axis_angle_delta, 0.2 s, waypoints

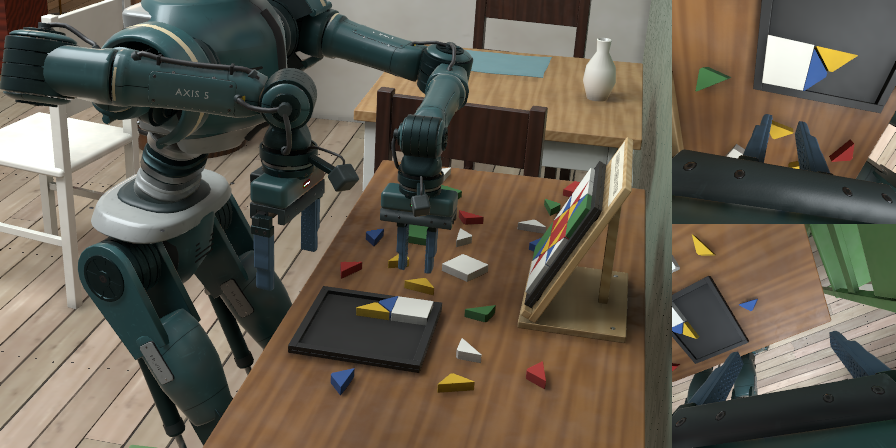R 386 -428 220, 0 0 -100, 0 -100 0, 110. L 427 -66 65, 1 -1 -100, -99 -14 -1, 31. Base. Camera 932 -1510 818, -37 83 -41, 91 42 2

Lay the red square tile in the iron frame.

right position: 0.0 0.0 0.0
left position: 1.5 6.1 0.0; rotation: 0.00 0.00 -1.00 2.0; gripper: 7.1
base: 0.0 0.0 0.0
